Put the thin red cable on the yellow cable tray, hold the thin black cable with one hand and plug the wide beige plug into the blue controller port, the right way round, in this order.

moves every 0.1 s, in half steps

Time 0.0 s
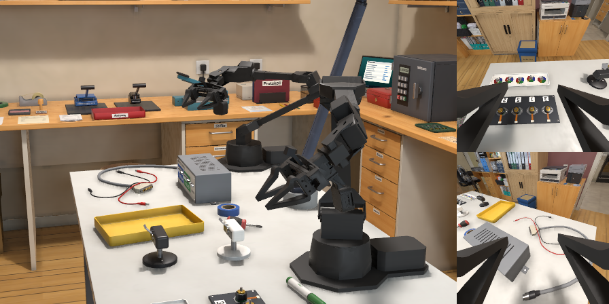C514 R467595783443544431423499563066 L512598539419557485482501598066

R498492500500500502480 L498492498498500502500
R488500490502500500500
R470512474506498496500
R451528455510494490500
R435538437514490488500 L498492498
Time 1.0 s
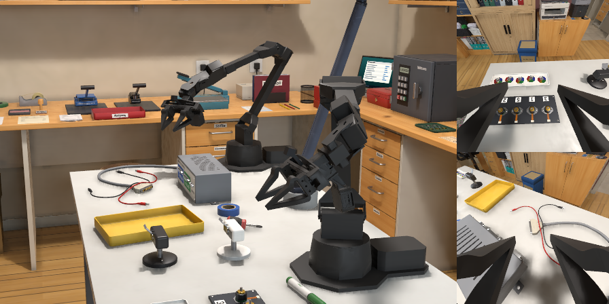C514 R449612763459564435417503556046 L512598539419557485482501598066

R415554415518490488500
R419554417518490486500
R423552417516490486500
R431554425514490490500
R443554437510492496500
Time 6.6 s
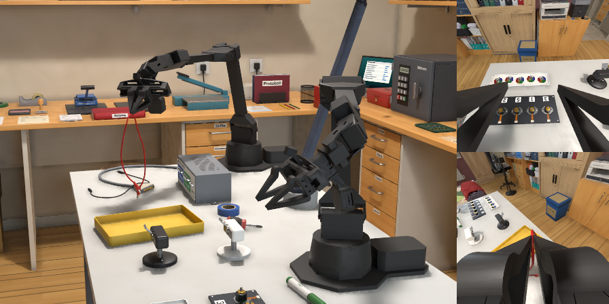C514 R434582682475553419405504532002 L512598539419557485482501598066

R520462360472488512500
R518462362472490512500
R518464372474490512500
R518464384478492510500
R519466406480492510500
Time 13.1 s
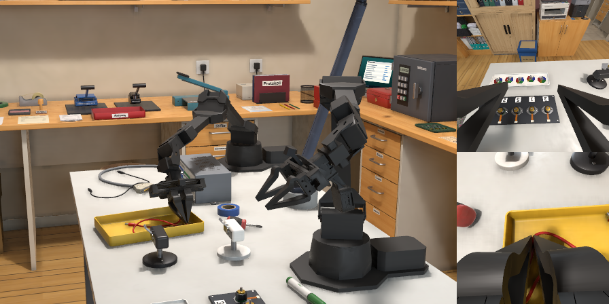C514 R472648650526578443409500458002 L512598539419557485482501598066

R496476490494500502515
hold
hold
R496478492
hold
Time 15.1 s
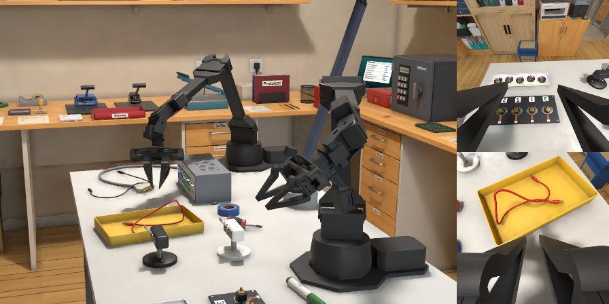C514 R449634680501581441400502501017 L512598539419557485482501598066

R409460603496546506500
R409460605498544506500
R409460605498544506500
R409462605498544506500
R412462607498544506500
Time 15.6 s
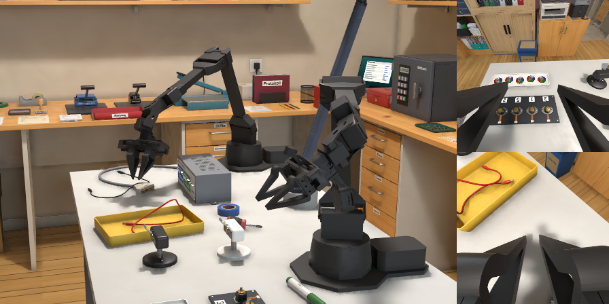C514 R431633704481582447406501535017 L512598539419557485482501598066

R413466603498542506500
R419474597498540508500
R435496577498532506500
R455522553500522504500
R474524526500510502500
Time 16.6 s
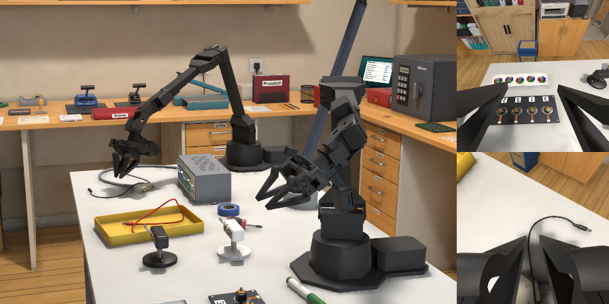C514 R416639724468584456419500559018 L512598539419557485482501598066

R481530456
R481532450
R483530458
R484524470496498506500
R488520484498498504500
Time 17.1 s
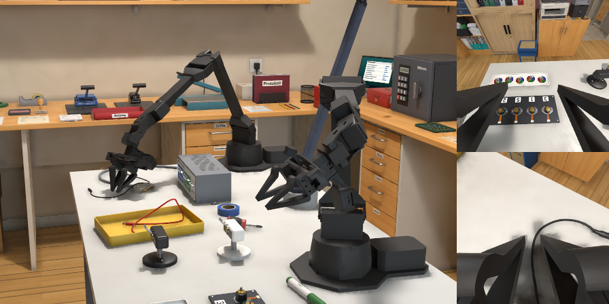C514 R414649718467584456420500559020 L512598539419557485482501598066

R494518490
R496510492
hold
hold
hold
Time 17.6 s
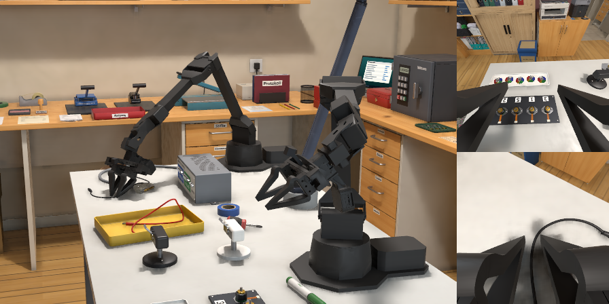C514 R414652718467584456419499559020 L512598539419557485482501598066

R498498496498500500480 L470484488498506502474
L438474481500512502500
L400464477500520502500
R492498502 L374460482500526500500
L362466492498528500500
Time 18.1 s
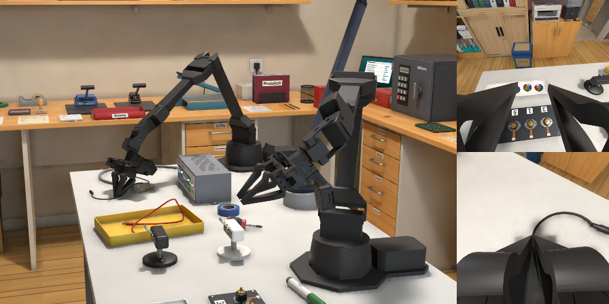C514 R415652716468584455418500558001 L500595536418557494491499600040

L356474506498528498500
L354480520496526500500
R486490506 L354482530496526500500
R478452506496494506500 L359486542496524500500
R472414508494486508500 L365488552496522502500
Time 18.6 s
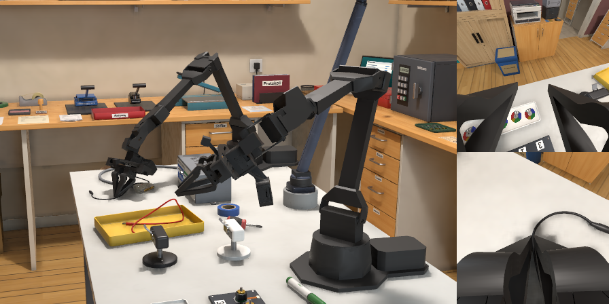C514 R415652716469584455418500557001 L472593541420559509511499599040

R468410512496474508500 L369490560496522502500
R464414509494468506500 L373490566496522504500
R470430504494460504500 L379494578496520504500
R474438502494458502500 L385496588496520504500
R474444502494458502500 L389498598496520504500
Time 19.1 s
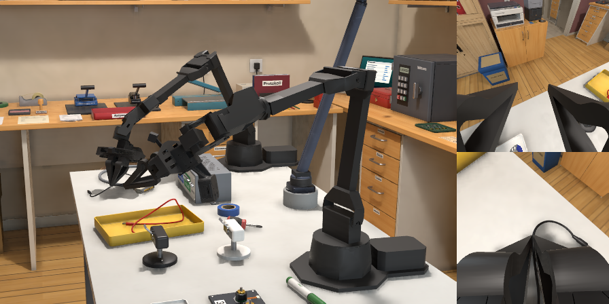C514 R411644719478584450407498537001 L450595554422559520524499597040

R476454502494458500500 L393500602498520506500
R480458502496458500500 L400502605498518506500
R484458500496458500500 L406502609498516506500
R490460496496458500500 L412502617498516506500
R496462490496458500500 L422500623498518508500
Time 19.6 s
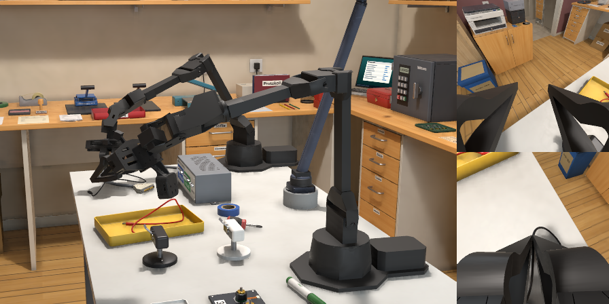C514 R408637721497584445400499504001 L429599578426559531538500593040

R502466486496456502500 L430502627498518508500
R506468482496456502500 L436502629500516508500
R508468480498454502500 L438504631500516508500
R510470480498454502500 L440502631500516508500
R512468480498454502500 L448502633500516508500
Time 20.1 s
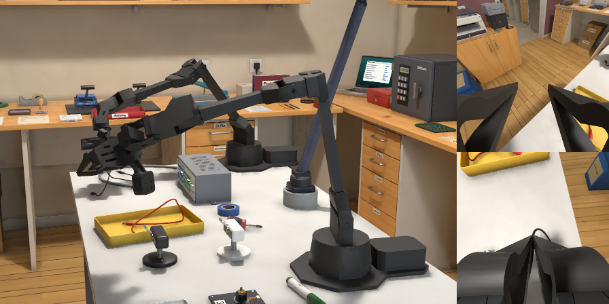C514 R410634718515583447404499472001 L417603604429558540549500587040

R514470478498454504500 L458502635502516508500
R514468478498454504500 L468504638502516508500
R514470480498454504500 L476506644502516508500
R512470482498458502500 L482506646502514510500
R510472486498464502500 L486504646502514510500
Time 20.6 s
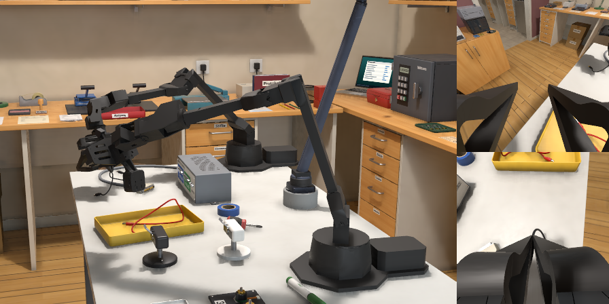C514 R413632715530583454417499444001 L412608631433556548558501581040

L488504646504514510500
L494506642504516508500
L504506640504516508500
L514506638506514508500
L522504640506514508500
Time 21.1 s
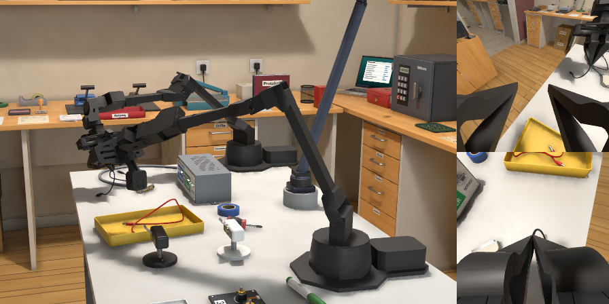C514 R414631715535583457423500437001 L414614660437554556567501574040

L528502642506514508500
L530504642506514508500
L530506640506514510500
L526508636506514508500
L518512628506512508500
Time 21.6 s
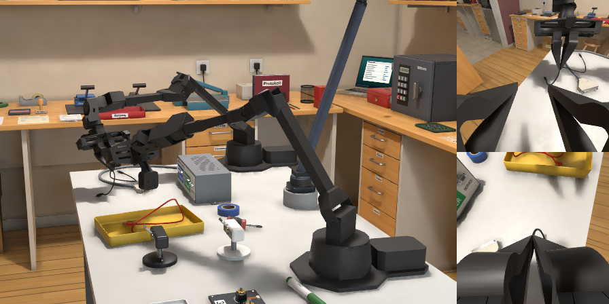C514 R414631715535583457423500437001 L420620684442551563573500568040

L500524610504510506500
L479534588
L469536562
L467528540
L474508524
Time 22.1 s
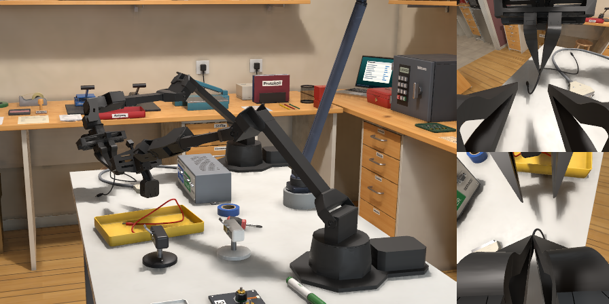C514 R414631715535583457423500437001 L420630704445550566577500564040

hold
hold
hold
L498472506504502504500
L498474506
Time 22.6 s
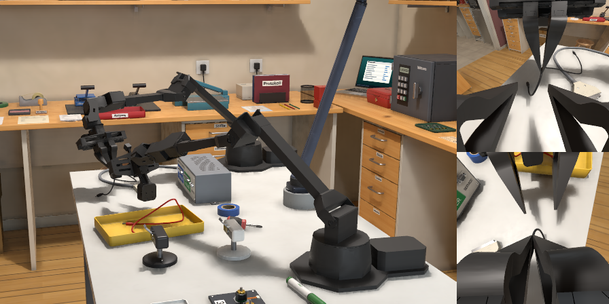C514 R414631715535583457423500437001 L418633705444550566577501564040

hold
L496476506504500504486
L490488516
L486500528504500504500
L485508536
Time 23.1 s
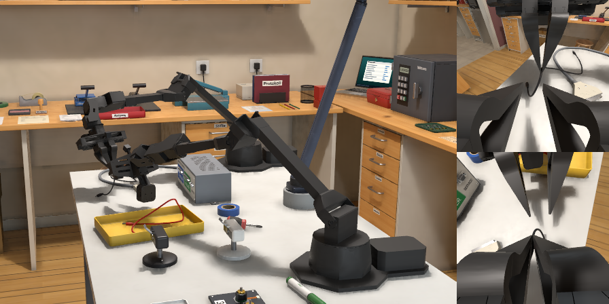C514 R414631715535583457423500437001 L417634706445550567577500564026

L489508538
L492496530
hold
hold
hold
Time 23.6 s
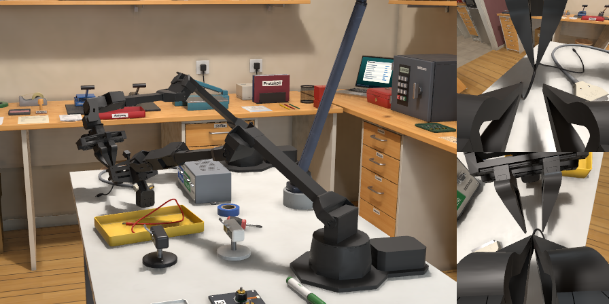C514 R414631715535583457423500437001 L416640711445550567577500563026

L494470504504500504474
hold
hold
hold
hold
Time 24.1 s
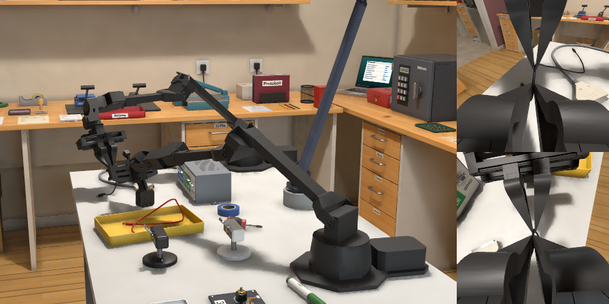C514 R414631715535583457423500437001 L416640711445550567577500563001

hold
hold
hold
hold
hold
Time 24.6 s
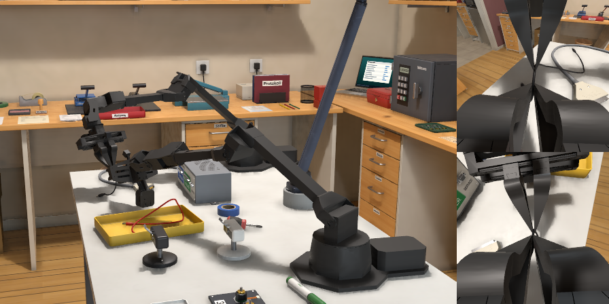C514 R414631715535583457423500437001 L416640711445550567577500563001

hold
hold
R500482494496498504540
R500482494496498504540
R500482494496498504538
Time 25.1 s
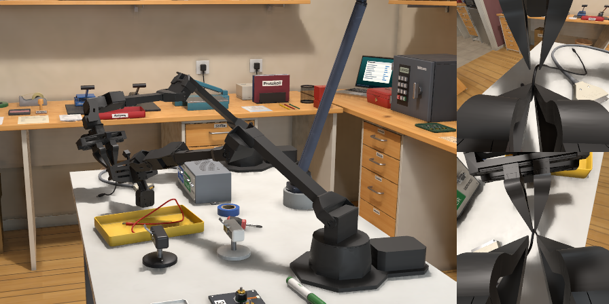C514 R414631715535583457423500436010 L416640711445550567577500563001

hold
hold
hold
R498480496
R498452506496496506500
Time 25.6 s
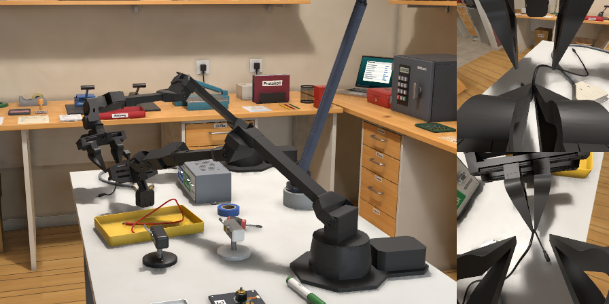C514 R414631715535583457423499436044 L416640711445550567577500563001

R498418520494494508500
R509420546494484510500
R517438572496474512500
R531470594498466514500
R541500601502462512500
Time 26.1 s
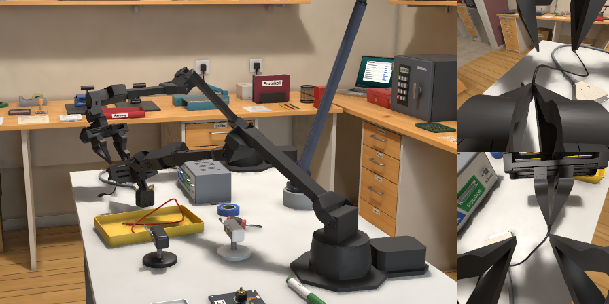C514 R417627724539584462433498426044 L416640711445550567577500563001

R541516595502464512500
R537526585502466510500
R527538566502476508500
R519546546502484504500
R508532526
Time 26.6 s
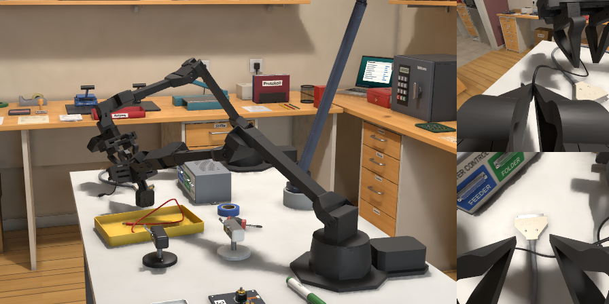C514 R425639740544586475451500413044 L416640711445550567577500563001

R502510510
hold
hold
R494486500498500504500
hold
R494486498498500504492
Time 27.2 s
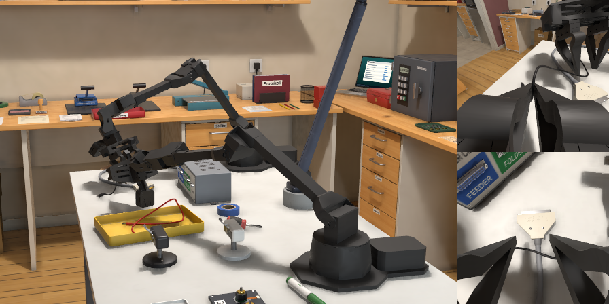C514 R426642741545586476452500412044 L416640711445550567578500563001

R496500492496500502500
R498520482492500502500
R498534480
R498540482492500502500
R500536486
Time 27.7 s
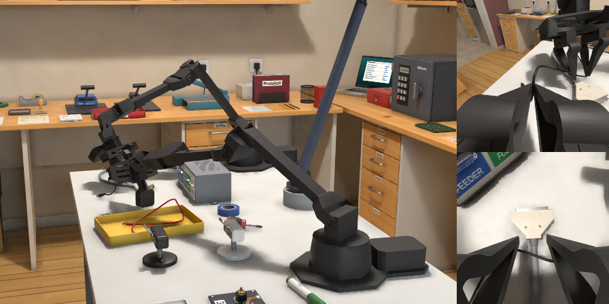C514 R426646740544586474452498412036 L416640711445550567578500563001

R500530490
R502520492
R502508494
hold
hold
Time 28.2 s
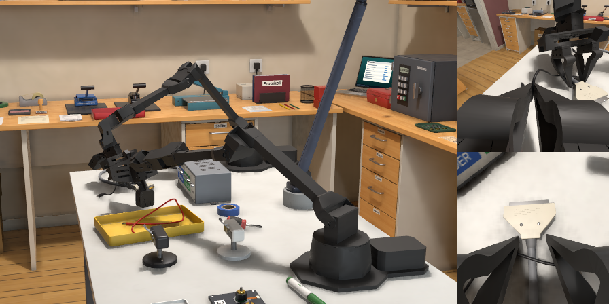C514 R426652739544586473452497412036 L416640711445550567578500563001

hold
R500498494498498500490
R502498494498498500490
R502498494498500500490
R500496494498500502490
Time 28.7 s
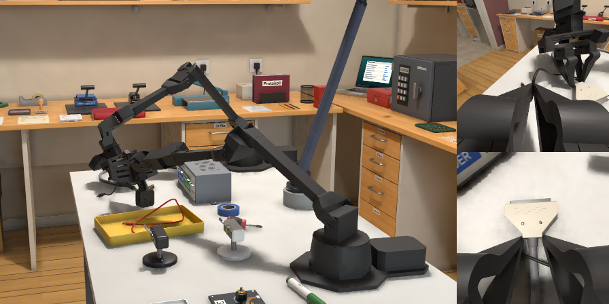C514 R426652739545585473452497412024 L416640711445550567578500563001

R500496494498500502490
R500496494498500502490
R500496494498500502490
R500488494
R494456494498498506500
R492420492496496508500
R496406494494486510500
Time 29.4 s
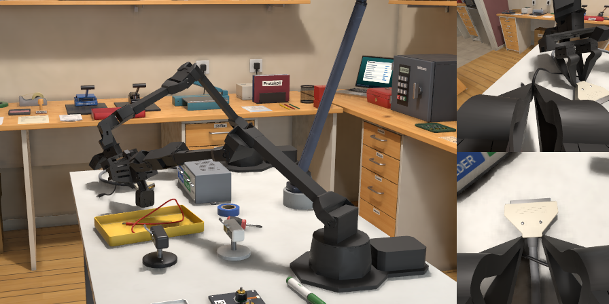C514 R426650740546585474453499412023 L416640711445550567578500563001

R500404492492474512500
R510434496494462508500
R520464498498456504500
R522476500500454504500
R522482500500454504500
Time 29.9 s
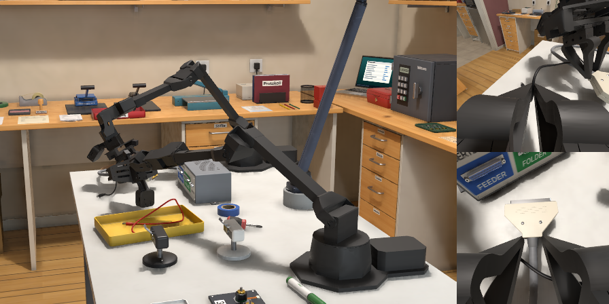C514 R429643740549586484474497403023 L416640711445550567578500563001

R520484502500456504500 L496472502
R518482502500456504500
R518480502500454504500
R518476502500454504500
R520470504498454504500
